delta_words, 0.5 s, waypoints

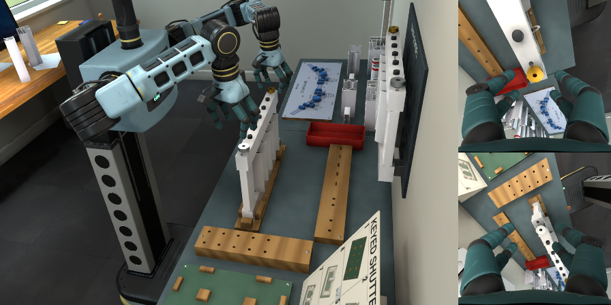R -36 495 855, 6 100 7, -75 -1 66, 59, tips 19 -38 131, 19 38 131, -19 38 131, -19 -38 131. L 88 579 1239, 6 100 7, -77 0 63, 59, tips 18 38 131, 19 -37 131, -19 -34 131, -19 34 131. Base. Camera 834, -6 56 83, 99 10 0

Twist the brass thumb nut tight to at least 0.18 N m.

R left 3 up 5 near 9 tipaway 0 open 1t500500500i500500500m500500500r500500500 L right 6 up 70 away 39 open 1t500500500i500499500m500497500r500503500 B501500500
